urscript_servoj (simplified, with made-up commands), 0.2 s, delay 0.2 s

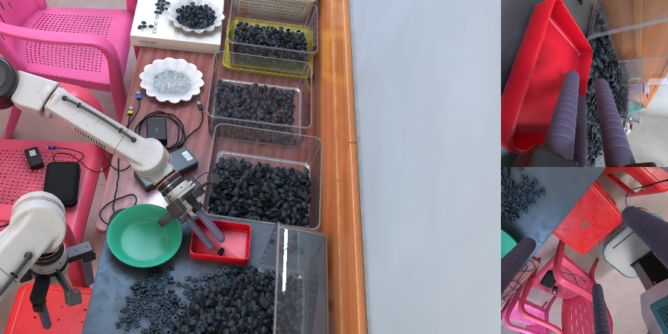R joints 121 16 85 77 75 125 -162, 592 10 173, 0 0 -100, 0 -100 0, 116. L joints 113 43 50 71 3 -23 -154, 892 246 44, 72 -56 -40, 32 -25 91, 25. Torso joints 389. Camera 871 -554 1327, 5 63 -78, 99 6 12
right: servoj([2.1148, 0.2867, 1.4793, 1.3412, 1.3045, 2.1771, -2.8259])
right: rq_move(0)
left: servoj([1.9688, 0.7423, 0.8726, 1.2309, 0.0580, -0.3931, -2.6959])
left: rq_move(201)
set_torso([0.389])

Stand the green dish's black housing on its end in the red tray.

right: servoj([2.1143, 0.2864, 1.4788, 1.3403, 1.3044, 2.1768, -2.8265])
left: servoj([2.1353, 0.8031, 0.7753, 1.3259, 0.0236, -0.4330, -2.5967])
